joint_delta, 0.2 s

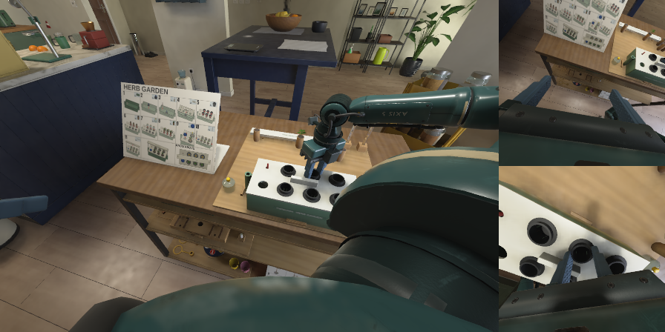R joints 36 100 -51 119 -90 72 33, 315 -445 118, 2 0 -100, -18 -98 -1, 36. L joints 119 68 -102 131 -87 52 -158, 429 149 319, 50 -51 -70, -71 -71 1, 110. Torso joints 380. Base. Head -35 44. Camera 97 -48 532, 59 -42 -69, -58 -82 0

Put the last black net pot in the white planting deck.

R499499499500499498500495 B500500500
